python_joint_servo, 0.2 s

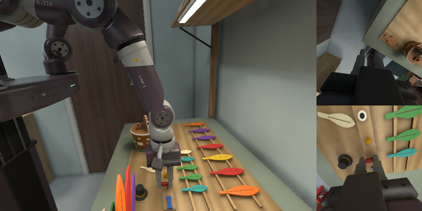R joints -3 65 22 73 0 20 -86, 487 -168 52, -1 0 -100, 100 -2 -1, 22. L joints 38 17 26 103 0 33 -16, 345 413 291, 1 0 -100, 39 -92 0, 24. Torso joints 876. Base. Camera 472 -540 413, 3 96 -30, 100 -5 -6
right.servo_j([-0.048, 1.129, 0.392, 1.282, 0.003, 0.342, -1.502])
right.gripper.move(0.022)
left.servo_j([0.672, 0.296, 0.462, 1.803, 0.008, 0.569, -0.276])
left.gripper.move(0.024)
torso.move(0.876)
base.move(0.000, 0.000, 0.000)

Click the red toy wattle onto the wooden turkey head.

right.servo_j([-0.128, 1.029, 0.413, 1.367, 0.004, 0.337, -1.335])
right.gripper.move(0.000)
left.servo_j([0.673, 0.296, 0.462, 1.803, 0.009, 0.569, -0.279])
